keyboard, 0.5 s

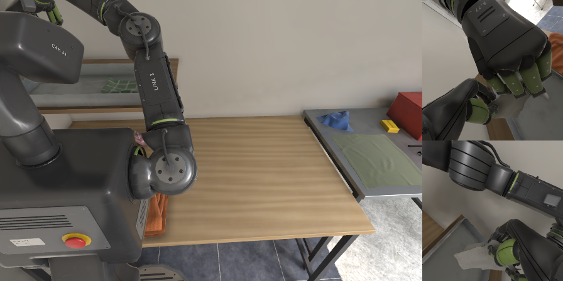R -530 218 717, -16 93 32, -99 -13 -10, 0, tips 15 46 121, 20 59 125, 4 60 124, -13 56 122, -28 57 110. L -543 214 822, -15 96 25, -99 -13 -10, 0, tips 18 -46 122, 23 -60 126, 4 -58 125, -13 -53 122, -28 -55 109. Base. Camera 777, 1 65 76, 100 -1 0

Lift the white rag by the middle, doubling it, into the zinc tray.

R> f1
